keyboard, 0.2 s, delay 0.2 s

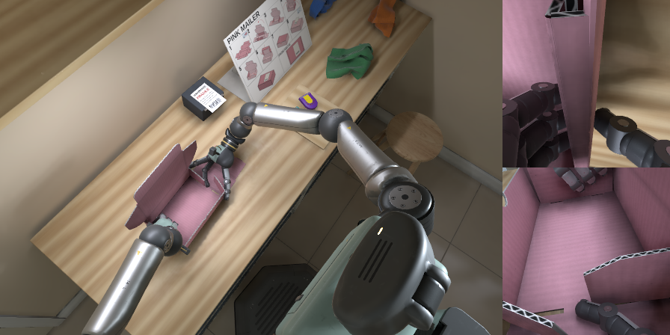R -104 1148 440, -52 41 -75, -80 7 59, 126, tips 0 -93 134, 23 89 140, 0 101 131, -23 -4 139. L -245 1137 272, -31 89 34, -59 10 -80, 8, tips 0 14 141, 23 -14 144, 0 -12 145, -23 -11 145. Base. Camera 1999, 5 91 40, 100 -5 0

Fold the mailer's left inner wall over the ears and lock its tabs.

R> thumb 0 3 2 ring 0 2 -1 L> a1 r2 s1 i1 e1 l1 x8 index 0 1 -1 middle 0 1 0 ring 0 1 -1
